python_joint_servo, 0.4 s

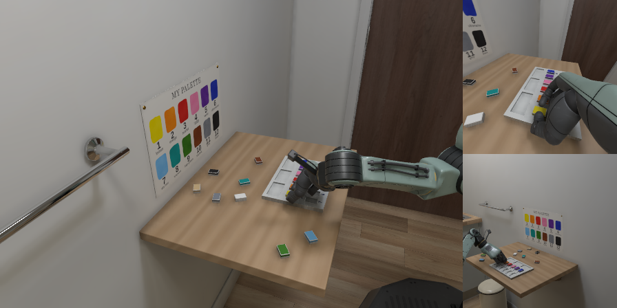R joints -28 5 102 -49 -106 126, 550 42 817, 51 -12 -85, -23 -97 0, 6, tips 22 37 129, 24 71 131, 8 53 76, -14 51 68. Torso joints 620. Base. Camera 531 823 1375, 21 -85 -48, -98 -22 -3
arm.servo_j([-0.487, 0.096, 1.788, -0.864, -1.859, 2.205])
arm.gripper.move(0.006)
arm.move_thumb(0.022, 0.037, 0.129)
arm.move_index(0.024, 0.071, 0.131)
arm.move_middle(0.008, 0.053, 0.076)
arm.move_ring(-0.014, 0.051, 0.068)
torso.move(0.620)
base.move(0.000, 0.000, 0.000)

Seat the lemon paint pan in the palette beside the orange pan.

arm.servo_j([-0.487, 0.097, 1.795, -0.866, -1.864, 2.198])
arm.gripper.move(0.008)
arm.move_thumb(0.022, 0.036, 0.129)
arm.move_index(0.024, 0.072, 0.131)
